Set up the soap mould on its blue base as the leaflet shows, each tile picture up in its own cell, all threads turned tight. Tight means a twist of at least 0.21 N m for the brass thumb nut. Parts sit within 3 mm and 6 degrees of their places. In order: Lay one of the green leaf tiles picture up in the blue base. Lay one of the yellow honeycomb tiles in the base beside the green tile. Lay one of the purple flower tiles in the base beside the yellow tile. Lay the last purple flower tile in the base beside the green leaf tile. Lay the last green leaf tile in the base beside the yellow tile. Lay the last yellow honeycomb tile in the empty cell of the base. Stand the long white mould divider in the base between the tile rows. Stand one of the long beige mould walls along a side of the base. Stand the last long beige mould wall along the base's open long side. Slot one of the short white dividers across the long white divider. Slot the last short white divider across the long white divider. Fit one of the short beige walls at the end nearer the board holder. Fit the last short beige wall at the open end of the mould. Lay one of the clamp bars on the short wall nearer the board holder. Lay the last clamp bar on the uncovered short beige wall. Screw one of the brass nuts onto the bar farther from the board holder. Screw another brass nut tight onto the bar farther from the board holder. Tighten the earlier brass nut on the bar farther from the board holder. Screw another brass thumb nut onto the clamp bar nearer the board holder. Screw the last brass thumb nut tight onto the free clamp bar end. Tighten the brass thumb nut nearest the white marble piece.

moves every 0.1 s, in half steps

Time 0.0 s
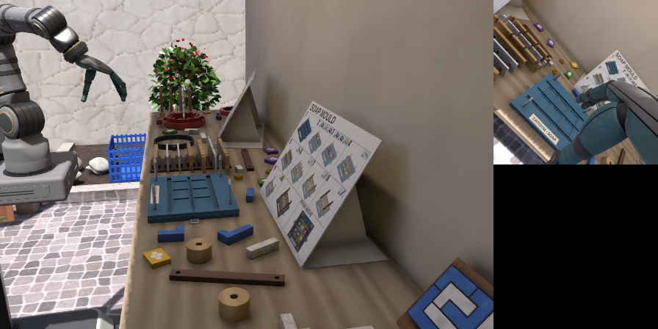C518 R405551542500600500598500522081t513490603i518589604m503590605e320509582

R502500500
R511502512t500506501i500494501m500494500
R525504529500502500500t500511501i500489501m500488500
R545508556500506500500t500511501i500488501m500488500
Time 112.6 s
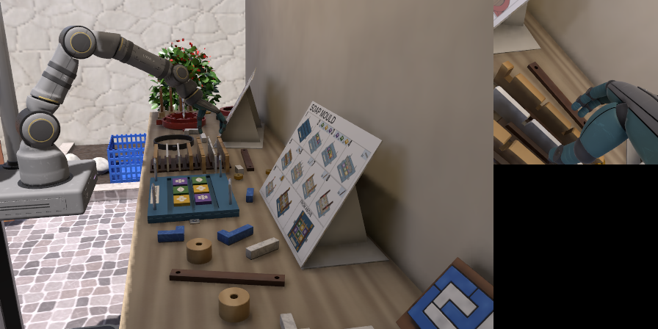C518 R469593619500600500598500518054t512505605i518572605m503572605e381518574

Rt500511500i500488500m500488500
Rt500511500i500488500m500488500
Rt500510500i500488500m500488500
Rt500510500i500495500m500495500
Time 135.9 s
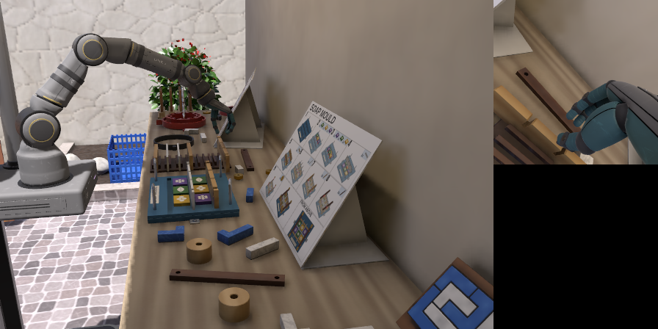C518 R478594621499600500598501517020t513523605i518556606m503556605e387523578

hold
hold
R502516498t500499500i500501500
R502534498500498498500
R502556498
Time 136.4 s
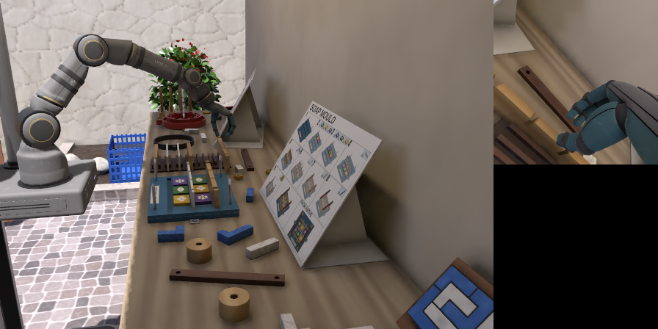C518 R479597621500600500598500518021t512523605i518556606m503556605e388524579

R502564498
R501562496
R502548498
R502528498
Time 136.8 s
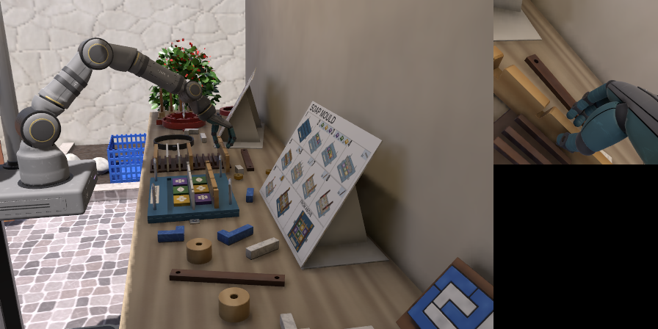C518 R479607621500600500598500518021t512522605i518556606m503556605e390527581

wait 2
R500500498
hold
Rt501507500i500495500m500494500
Ri500492500m500493500
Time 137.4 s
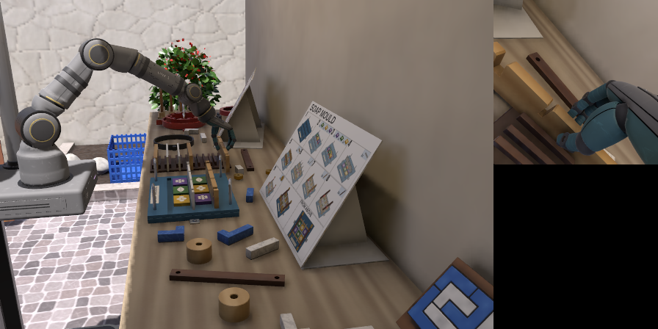C518 R479608621500600500598500518019t513523605i518556606m503555606e390527581

hold
hold
Rt500503499m501498499
Rt500505499i500497499m501497499
Rt500507497i500497498m501496498
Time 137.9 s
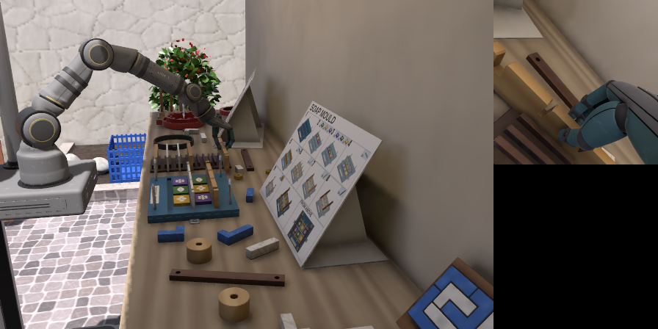C518 R479608621500600500598500518009t513528605i518549606m504549605e390527581

Rt500508497
Rt500510496i500497498m500496498
Rt500510496i500496498
hold
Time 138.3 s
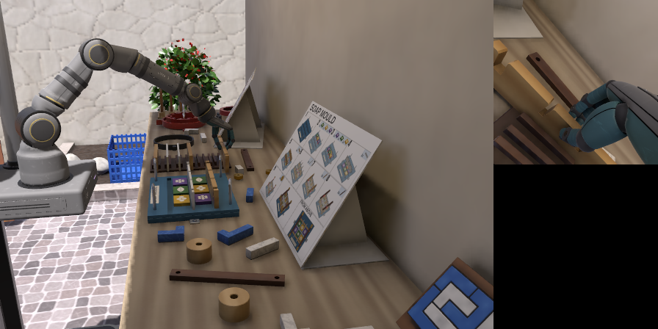C518 R479608621500600500598500518008t513529604i518550605m504549605e390527581

hold
hold
R500474498
R500448498
R502414498
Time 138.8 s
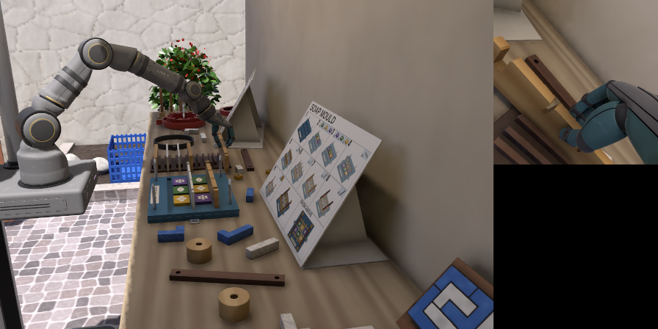C518 R479605621500600500598500518008t513529604i518550605m504549605e390526581

R502398498
R502404498
R500424498
R500456498
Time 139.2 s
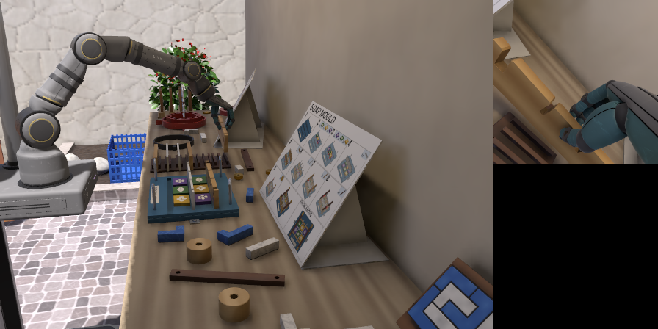C518 R479589621500600500598500518008t513529604i518550605m504549605e387522577

hold
hold
hold
B499500500
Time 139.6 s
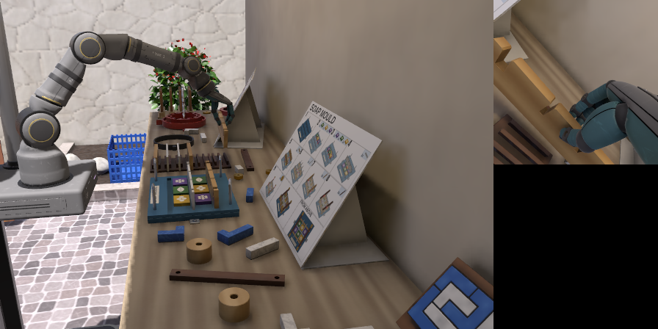C518 R479587621500600500598500518008t513529604i518550605m504549605e386522577

B491497500
B477492499
B462487498
B452484498
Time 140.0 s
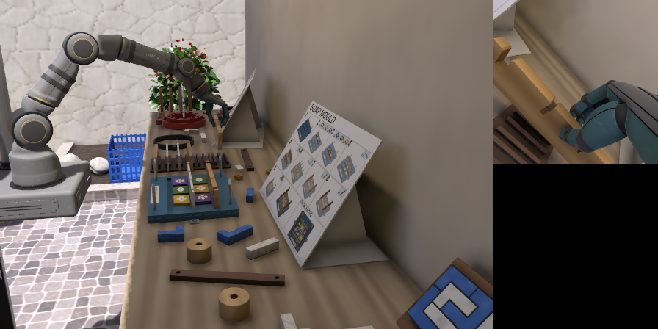C518 R472587617500600500598500518008t513529604i518550605m504549605e379522573

B450483498
B457485499
R502500500 B470490499
hold
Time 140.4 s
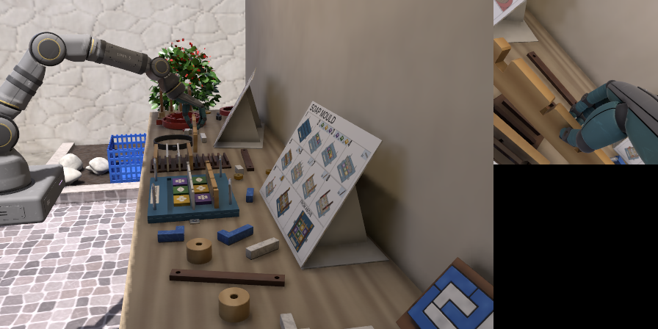C518 R455586607500600500598500518008t513529604i518550605m504549605e363522564

R507504503500500500500
hold
hold
hold
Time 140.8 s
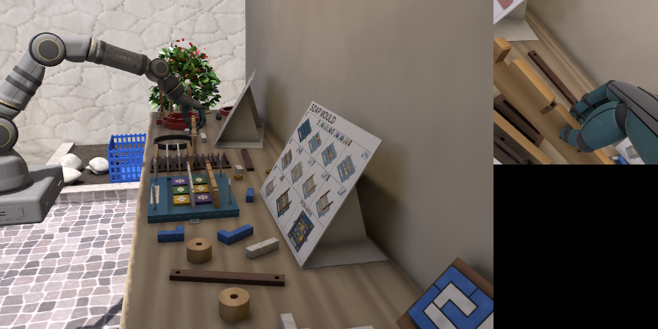C518 R456587607500600500598500518008t513529604i518550605m504549605e363522564

hold
R500498498
hold
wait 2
R499498494
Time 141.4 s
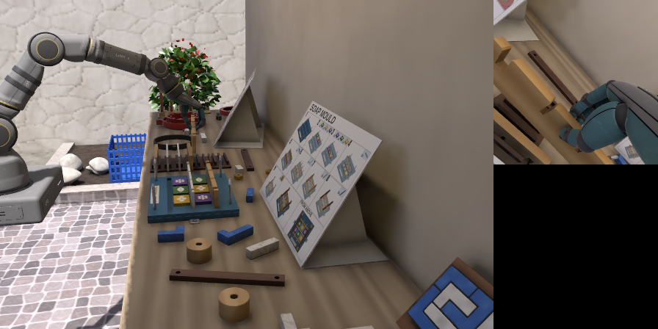C518 R455587607500600500598500518008t513529604i518550605m504549605e363522564

R497498478
R494500454
R489500421500498498500
R485500395
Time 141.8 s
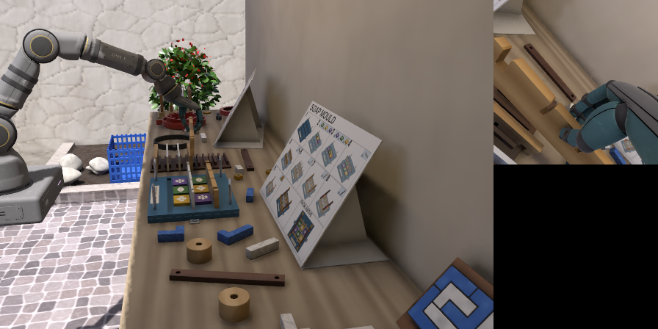C518 R454587598501600500598499518008t513529604i518550605m504549605e361520560

R481500375498498498500
R480500369498498498500
R479500367498498498500
R481500367498498498500
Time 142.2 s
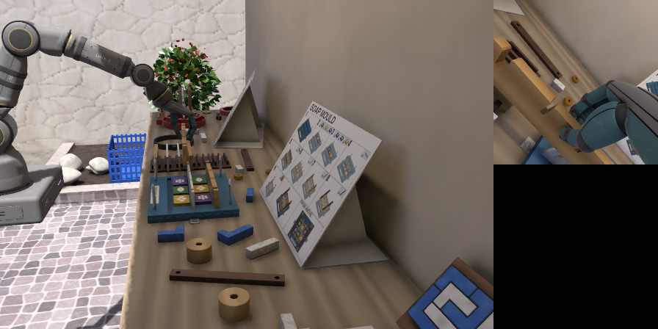C518 R451587576502600499598498519008t513529604i518550605m504549605e354514551

R481500367498498498500
R481502367498498498500
R481502367498498498500
R480506369498498498500
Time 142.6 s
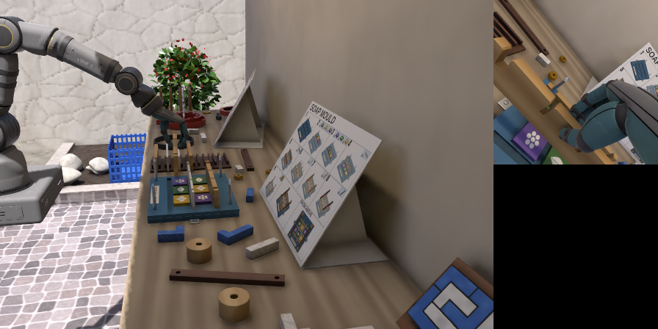C518 R448587553504600498598497520008t513529604i518550605m504549605e349512543

R483522383498498498500
R486542405498498498500
R491554439
R497552468
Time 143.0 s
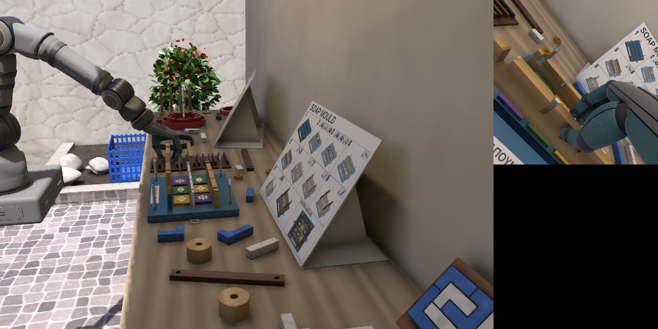C518 R446594538505600497598496521008t513529604i518550605m504549605e349512538

R500534490
hold
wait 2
R500500500
hold
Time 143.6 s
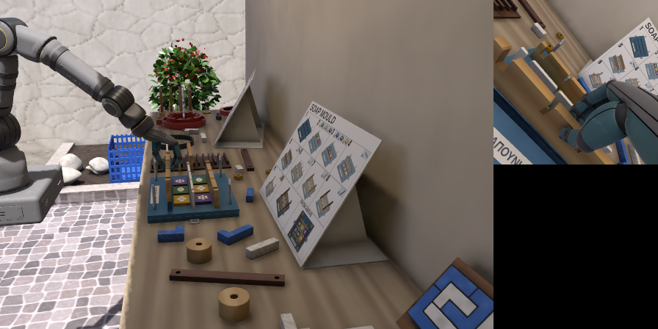C518 R446598537505600497598496521008t513529604i518550605m504549605e351512537

R500508502
R498520502500498498500
R499532504
R500534502
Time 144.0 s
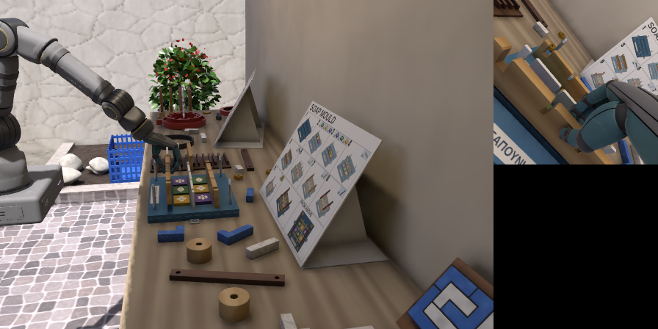C518 R446600537506600496597495522008t513529604i518550605m504549605e352513537

R500528500
hold
hold
hold
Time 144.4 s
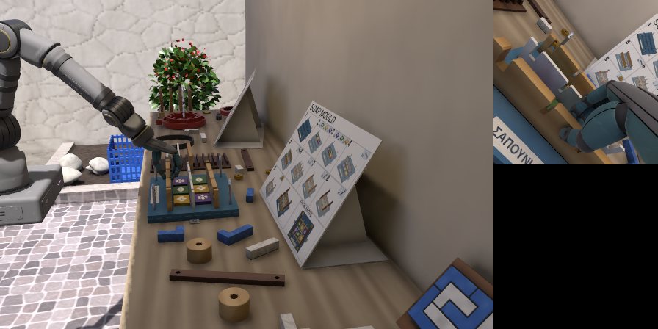C518 R445604537506600496597495522008t513529604i518550605m504549605e354514535

hold
hold
R502498500
R502498502
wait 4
R502500498
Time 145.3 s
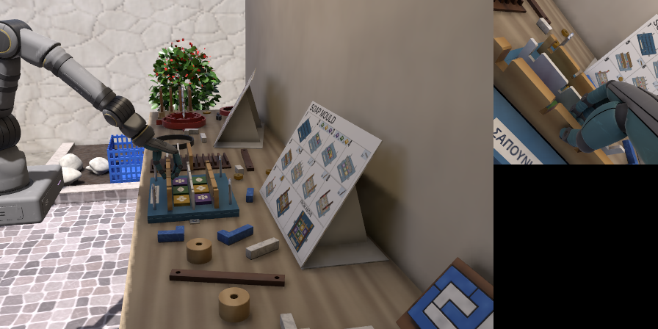C518 R446604538506600496597495522008t513529604i518550605m504549605e354514536

R501502496500500498500
R499504496
R500506498
R500508500
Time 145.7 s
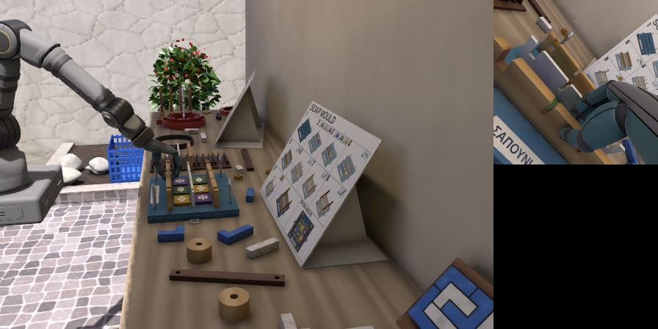C518 R446605537507600496597494522008t513529604i518550605m504549605e354514535

R500508500
R500510500
R500510500
hold
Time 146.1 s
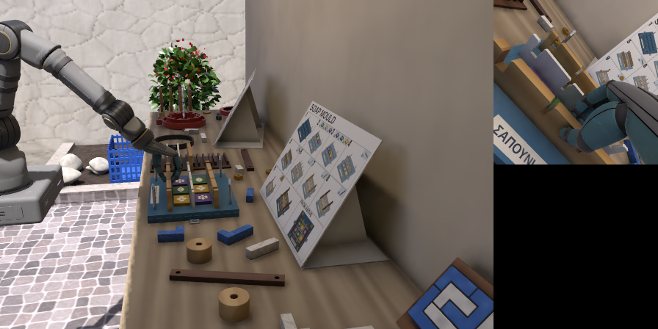C518 R446606537507600496597494522007t513530603i518550605m504549605e355514534

R502498500
R502498500
hold
hold
hold
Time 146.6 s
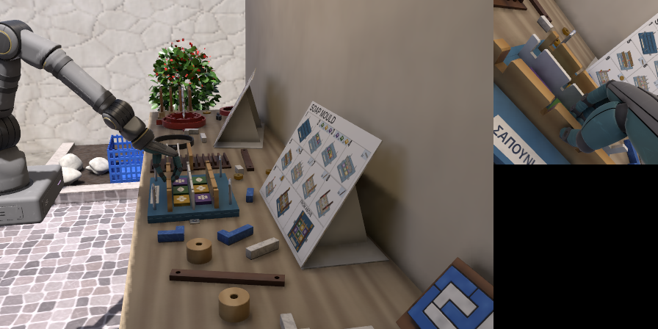C518 R446606537507600496597494522007t513530603i518550605m504549605e355514534

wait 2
R500500500
hold
R500500502
hold
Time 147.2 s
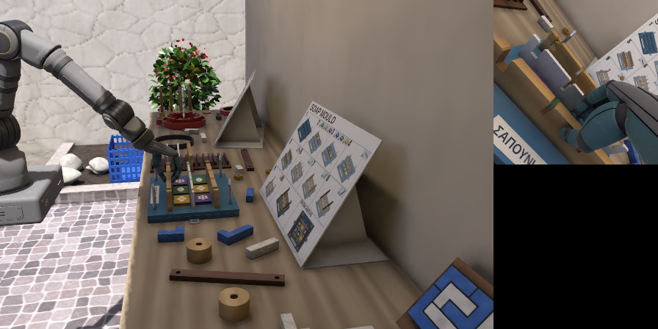C518 R446606538507600496597494522007t513530603i518550605m504550605e355514534

R500502500502500502500
hold
R500504498504500501500
R502504498
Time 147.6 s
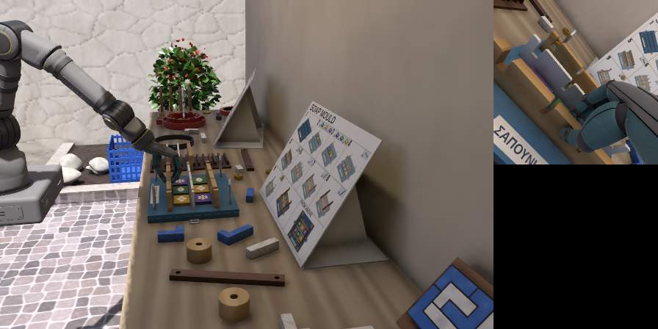C518 R446607538506600498597495522008t513530603i518550605m504550605e355514534

hold
R502502498502500500500
R500502498
hold
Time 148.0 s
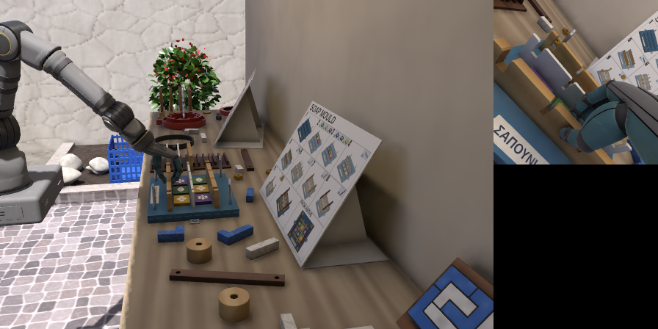C518 R446607537506600499597494522007t513530603i518550605m504550605e355515533

hold
hold
Rt499500500i500499500m500499500
Rt501500500i500499500m500499500
Rt500499500i500501500m500501500
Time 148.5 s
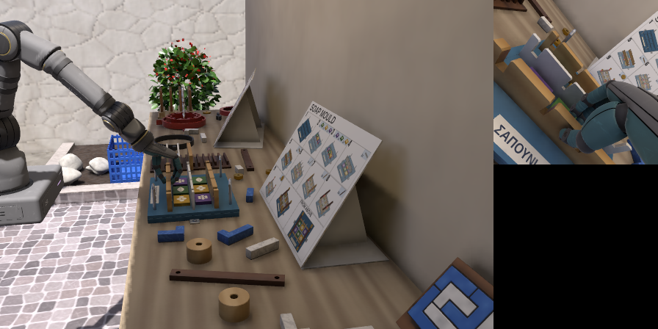C518 R446607537506600499597494522009t513528604i518550605m504550606e355515533

Rt500499500i500502500m500502500
Rt500498500i500503500m500503500
Rm500503500
Rm500503500
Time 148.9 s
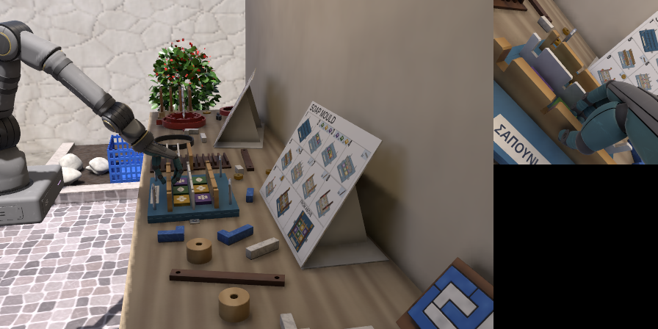C518 R446607537506600499597494522014t513526604i518553605m504553605e355515533

Rt500498500i500501500m500503500
R502490500t499498500i500501500
R502470500t499498501i500502501
R500450508t500498501
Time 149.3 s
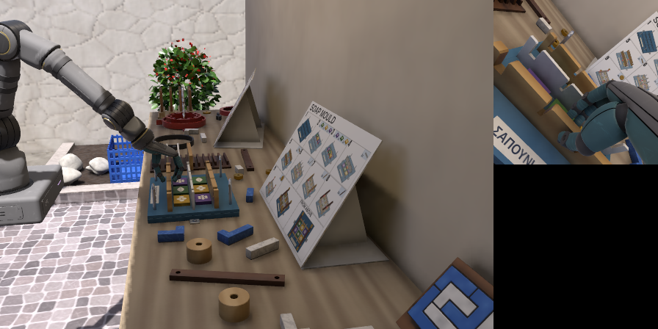C518 R446604537506600499597494522018t513524604i518555605m504555605e355514533

R499436525500502502500i500501500
R499444551t500499500
R499464580501502504500
R498486603
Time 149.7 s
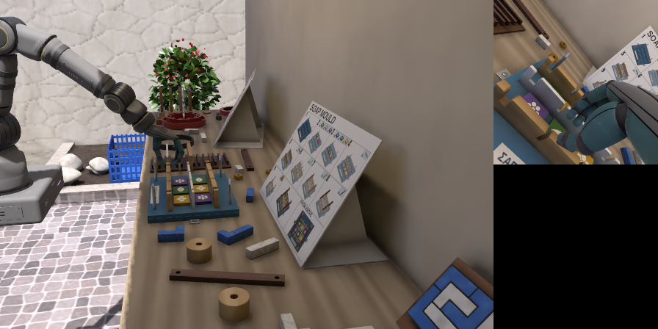C518 R445596547505600499598496521020t513523605i518555605m504556605e350512539

R497496617501502504500
R497498626
R497498628503502503500
R495500628503502503500
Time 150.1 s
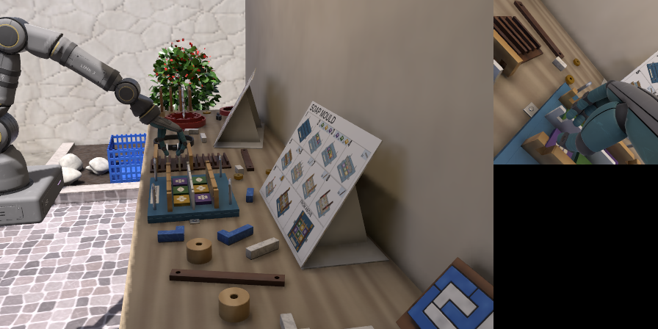C518 R444596568503600500598497520020t513523605i518555605m504556605e350512546

R495500626
R497498628500504502500
R497498628500504502500
R496498624
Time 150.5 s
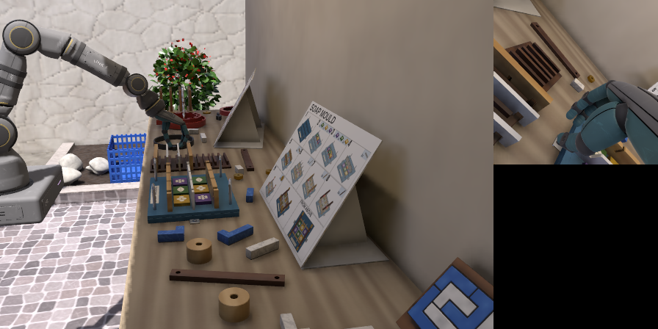C518 R443596590501600500598499518020t513523605i518555605m504556605e352514555

R497498617503502503500
R497498599
R498500576
R498500547
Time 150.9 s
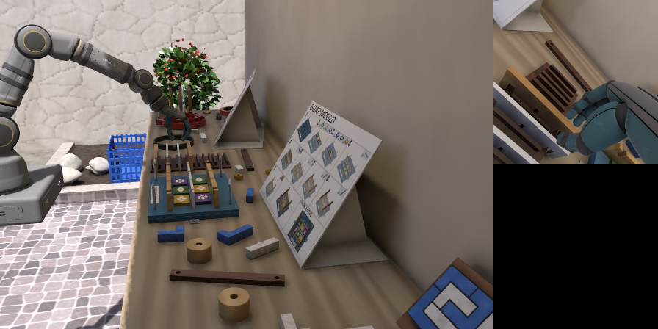C518 R442596607500600500598500518020t513523605i518555605m504556605e354517564

R499500523500500500500
hold
hold
hold
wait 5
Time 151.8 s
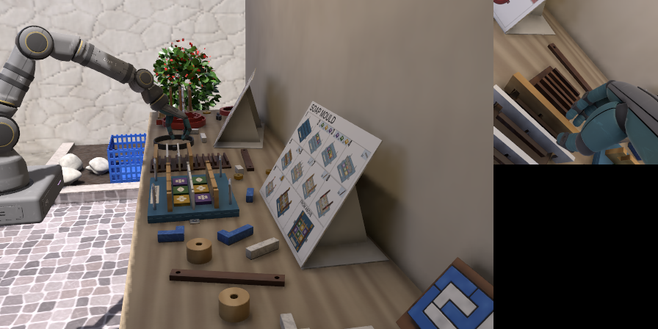C518 R442596609500600500598500518020t513523605i518555605m504556605e355518565

R499516496t500501500m500499500
R499534496t500508498i499496499m500497499
R500556498t500502500i500498500m500498500
R500564500t500505499i500497499m500498499
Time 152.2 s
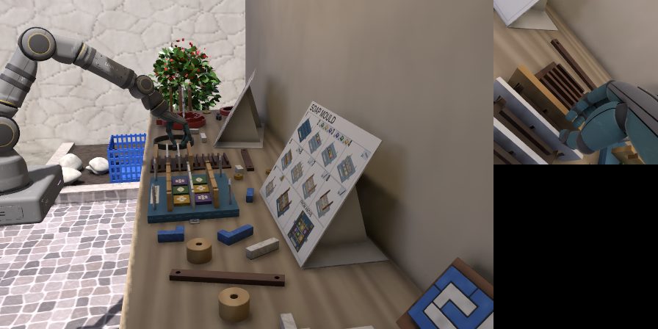C518 R442602609500600500598500518014t513527604i518553605m504553605e355519566

R500560500t501512496i500493498m500496498
R500548498t500501500i499500500m500499500
Rt500505499i500497500m500498500
R500512498t499492503i500504502m500502502
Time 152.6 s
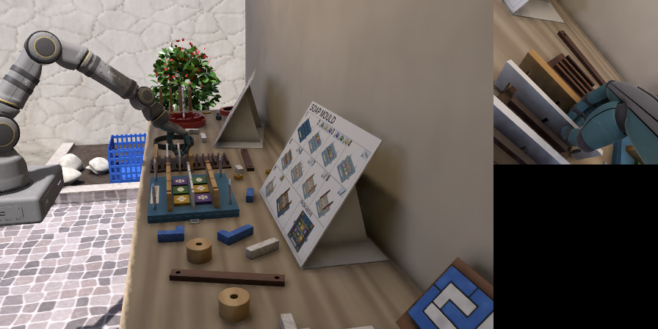C518 R442610609500600500598500518006t513532603i518550604m504551605e358522570

Rt500494502m500502501
Ri500503501
hold
Rt500499500
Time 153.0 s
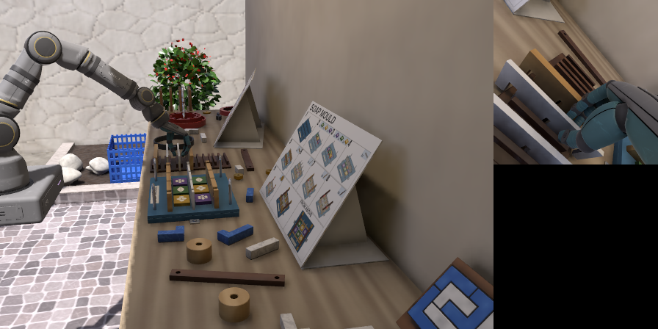C518 R442610609500600500598500518015t513526605i518553606m504553606e358522570

Rt500507500i500493500m500493500
Rm500492500
Ri500493500
hold
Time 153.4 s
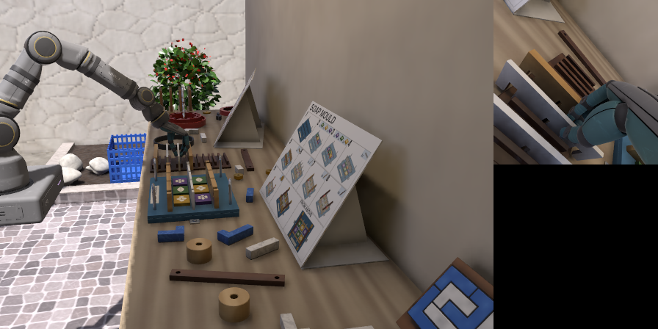C518 R442610609500600500598500518004t513531605i518547606m504547606e358522570

Rt500504499i500497499m500497499
Rt500506498i500496498m500496498
Rt500508497i500498499m500495497
Rt500509496i500497498m500495496
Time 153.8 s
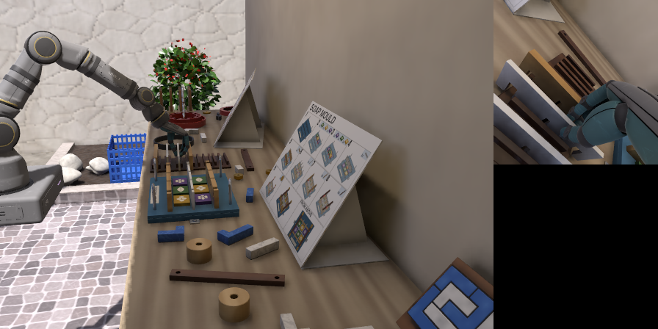C518 R442610609500600500598500518002t513532605i518547606m503546605e358522570

Rt500510496i499496498m500495496
Rt500511496i499495498
hold
hold
R502478498
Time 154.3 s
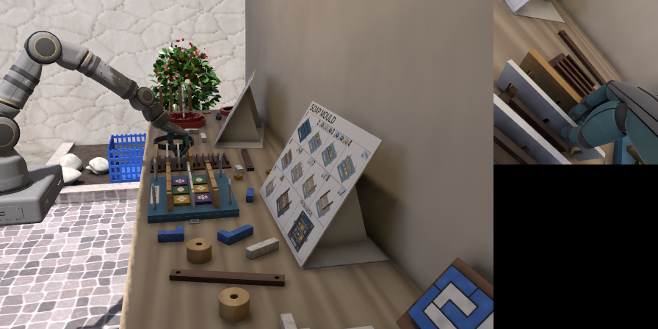C518 R442610609500600500598500518002t512532604i517547605m503546604e358522570

R502454498
R503418493500504500500
R503396487500508500500
R506388472500520500500
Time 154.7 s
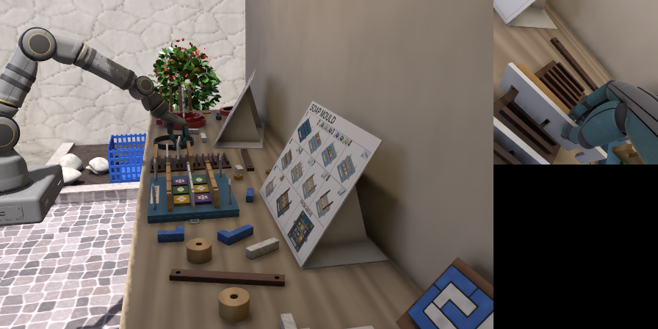C518 R442599608500600500599500516001t512532604i517547605m503546604e355519566

R507400456500530500500
R509430445500540500500
R509460439500544500500
R511486436498546500500
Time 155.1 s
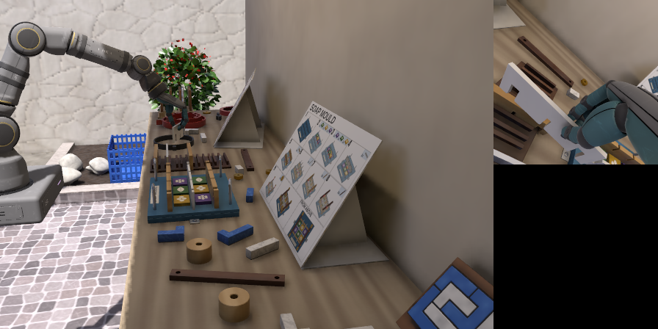C518 R443585600500600501600500495001t512532604i517547605m503546604e351516563

R513496436498546500500
R513502436498546500500
R513504436500546500500
R511504436500544500500
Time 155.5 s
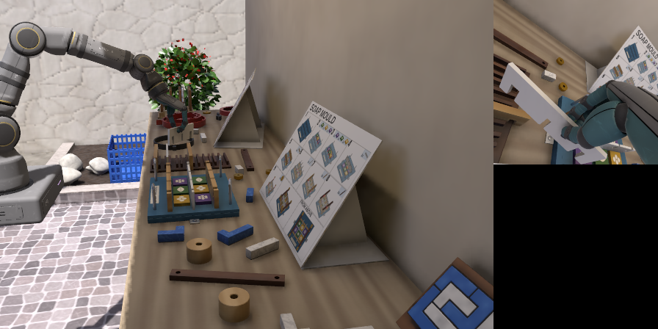C518 R446585589500600500595500468001t512532604i517547605m503546604e351516564

R511504436500544500500
R513502436500546500500
R513504436500546500500
R513504436498546500500
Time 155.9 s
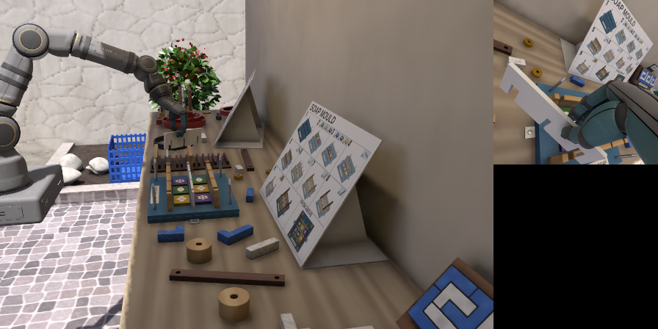C518 R448585578500600500583500443001t512532604i517547605m503546604e353518565

R511504436498546500500
R511504436498546500500
R511504436500546498500
R511504436500544498500
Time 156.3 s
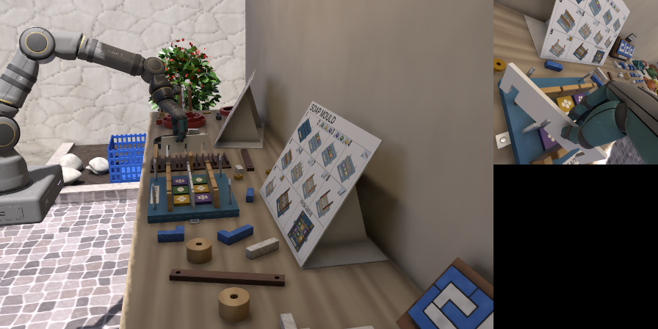C518 R450586567500600500564500423001t512532604i517547605m503546604e357520567

R511504438500544500500
R513502436500546500500
R511502438500546500500
R511502438500544500500
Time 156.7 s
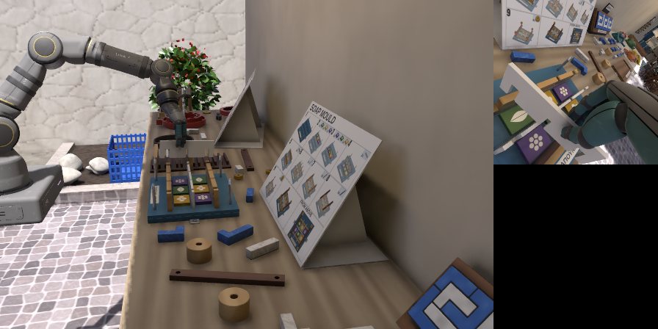C518 R452587557500600500541500409001t512532604i517547605m503546604e363524568

R510504443500540500500
R508504453500532500500
R505502466500524500500
R504500481
